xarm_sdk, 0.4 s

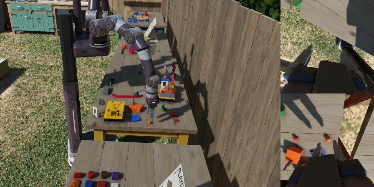R 310 -575 868, 0 0 -100, -6 -100 0, 38. L 209 514 1071, 0 0 -100, 0 -100 0, 94. Base. Camera -118 -1798 1677, 25 85 -46, 96 -26 4
right.set_servo_cartesian([310.3, -574.8, 867.9, -179.8, 0.0, -3.7])
right.set_gripper_position(341)
left.set_servo_cartesian([208.6, 513.8, 1070.7, 180.0, 0.1, 0.0])
left.set_gripper_position(850)
base.move(0.0, 0.0, 0.0)

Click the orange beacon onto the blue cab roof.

right.set_servo_cartesian([306.4, -578.8, 832.4, -179.8, 0.1, -3.6])
left.set_servo_cartesian([208.5, 513.8, 1070.8, 180.0, 0.0, 0.0])
base.move(0.1, 0.0, 0.0)
